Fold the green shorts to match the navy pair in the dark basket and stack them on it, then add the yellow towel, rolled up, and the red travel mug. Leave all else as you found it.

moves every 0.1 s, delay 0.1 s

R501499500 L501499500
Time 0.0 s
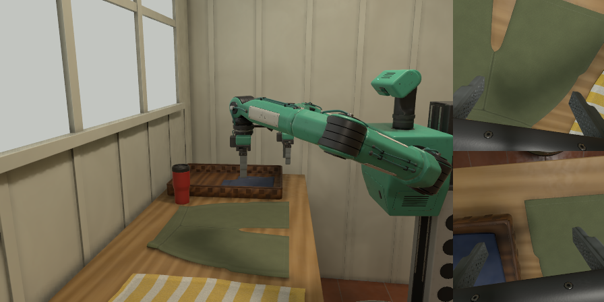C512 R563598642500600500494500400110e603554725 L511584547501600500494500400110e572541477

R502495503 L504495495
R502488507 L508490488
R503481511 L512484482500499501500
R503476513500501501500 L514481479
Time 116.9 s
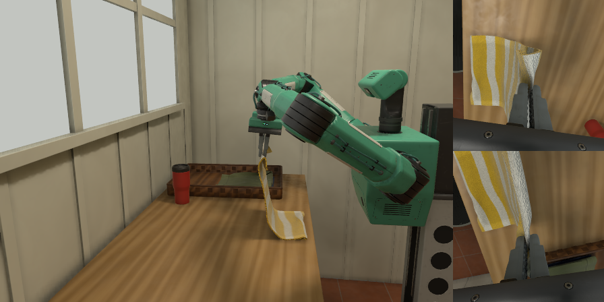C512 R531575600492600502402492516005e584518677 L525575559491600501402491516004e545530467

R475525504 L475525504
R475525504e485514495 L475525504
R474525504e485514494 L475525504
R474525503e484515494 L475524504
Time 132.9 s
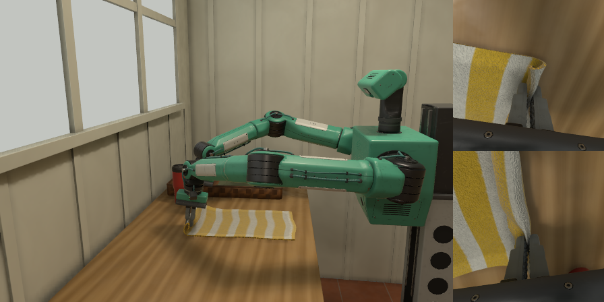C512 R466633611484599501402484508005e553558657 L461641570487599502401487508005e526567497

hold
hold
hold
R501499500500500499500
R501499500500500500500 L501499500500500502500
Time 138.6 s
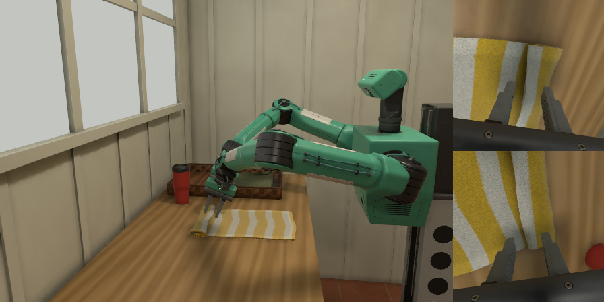C512 R486630612469595504406469511034e564545673 L481630571467594503406466511034e531551484

R495500501499500492500e493507491 L497499501499500491500e497505510
R493500501499500493500 L493499501499499491500
R491500501500500492500 L491499501500500492500
R490500501500500492500 L490500501500500492500
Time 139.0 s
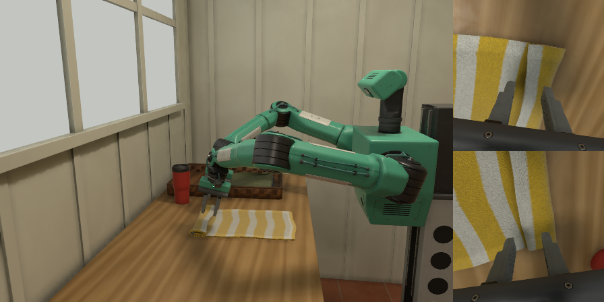C512 R483631613483598502402483512034e560549669 L478630571481598502402481511034e529554488

R489501501499500493500 L488501501499500492500
R488501501499500493500 L487501501499500493500
R487502501499500493500 L486502501499500493500
R487502500499500494500 L485502501499500493500
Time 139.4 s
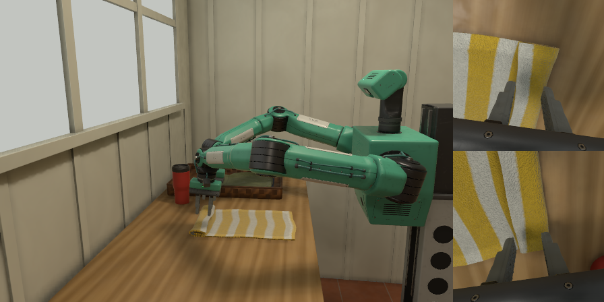C512 R478631613492600501401492512034e557553665 L474631572491600501401491512034e528557492

R488503500500500495500 L486504501499500494500
R491503501500500496500 L490502501500500496500
L496500500
L500499500500500500500
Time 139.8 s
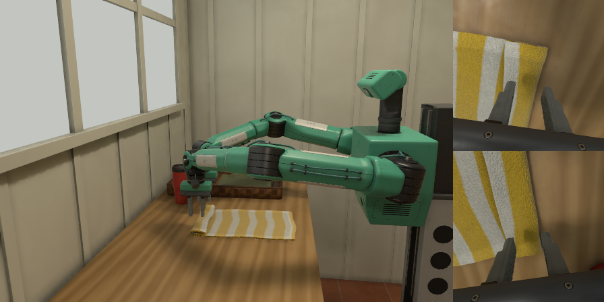C512 R473633613500600500401500512034e553559658 L468633572500600500401500512034e526562499

hold
L501499500
R498500500500500500466 L498500500500500500466
R493502501 L493502500e499503511
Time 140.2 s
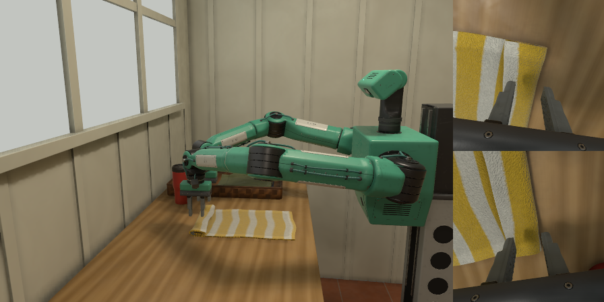C512 R473633613500600500401500512028e553559658 L468633572500600500401500512024e526563500

R491504501 L490504500
R491505501 L490505501
R492505501 L492506501
R493506501 L494506500
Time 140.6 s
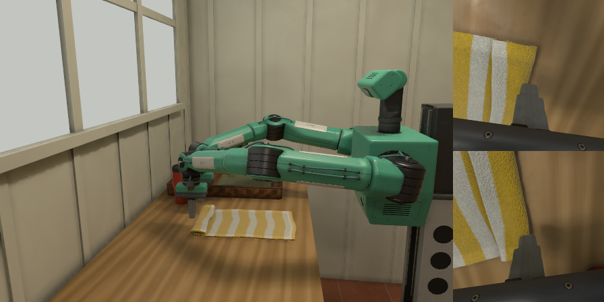C512 R468635614500600500401500512000e551562654 L463635573500600500401500512000e526565504

R495507500 L495507500
R496507500 L496507500
R497508500 L497508500
R498510501 L499510500
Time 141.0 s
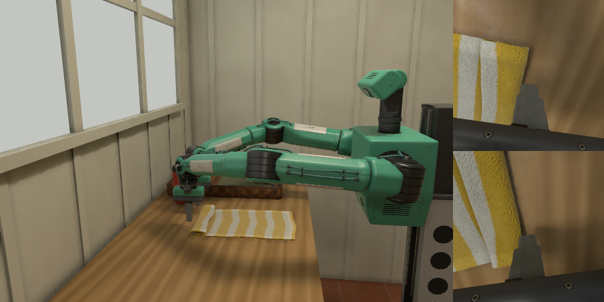C512 R466639614500600500401500512000e550565652 L461639573500600500401500512000e526567506

R500510500 L500510501
R502508500 L501508500
R505506499 L505506500
R510504499 L510504498
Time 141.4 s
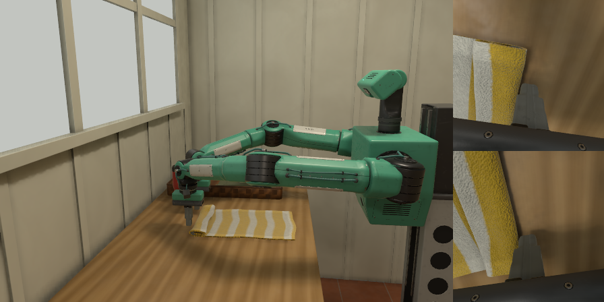C512 R466643614500600500401500512000e550567652 L461643573500600500401500512000e526570506

R512502499 L512502498
R512500500 L512500498
R512499499 L512499499e500496497
R512499499 L512499499
